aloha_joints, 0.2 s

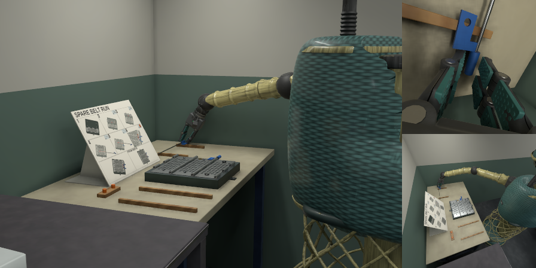R joints 89 35 70 41 -64 -47 68, 1095 -456 876, 48 17 -86, 81 30 51, 23. Torso joints 657. Base. Camera -523 1285 1348, 64 -74 -18, -76 -66 0
[1.550, 0.611, 1.225, 0.709, -1.113, -0.822, 1.189, 0.20, 0.657, 0.000, 0.000, 0.000]

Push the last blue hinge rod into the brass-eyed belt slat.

[1.552, 0.614, 1.223, 0.712, -1.114, -0.821, 1.191, 0.20, 0.657, 0.000, 0.000, 0.000]
